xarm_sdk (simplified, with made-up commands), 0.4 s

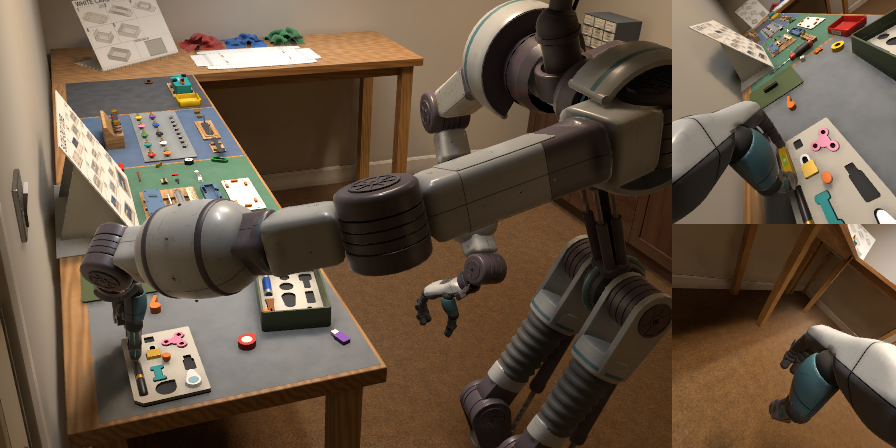R 74 -415 515, 0 -1 -100, 50 -86 1, 60, tips 21 18 153, 30 98 155, 6 98 154. L 863 -10 882, 1 6 -100, -11 99 6, 28, tips 22 -24 153, 22 -91 155, 9 -55 79. Base. Camera 806 1131 1676, -24 -86 -45, -97 26 2
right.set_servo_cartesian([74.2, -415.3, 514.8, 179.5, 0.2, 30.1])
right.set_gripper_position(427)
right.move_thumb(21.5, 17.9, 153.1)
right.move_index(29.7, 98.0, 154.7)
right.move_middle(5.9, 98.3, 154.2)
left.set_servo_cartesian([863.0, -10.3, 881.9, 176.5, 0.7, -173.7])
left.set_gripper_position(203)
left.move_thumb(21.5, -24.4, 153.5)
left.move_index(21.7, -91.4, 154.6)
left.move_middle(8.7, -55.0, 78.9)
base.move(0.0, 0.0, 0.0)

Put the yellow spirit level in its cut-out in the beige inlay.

right.set_servo_cartesian([74.3, -415.4, 514.9, 179.5, 0.2, 30.1])
right.set_gripper_position(429)
right.move_thumb(22.1, 17.6, 153.1)
right.move_index(29.7, 98.1, 154.7)
right.move_middle(5.9, 98.4, 154.3)
left.set_servo_cartesian([862.9, -10.2, 881.7, 176.4, 0.7, -173.7])
left.set_gripper_position(222)
left.move_thumb(22.3, -22.4, 153.6)
left.move_index(21.7, -93.9, 154.6)
left.move_middle(8.7, -55.0, 78.8)
base.move(0.1, -0.2, 0.0)
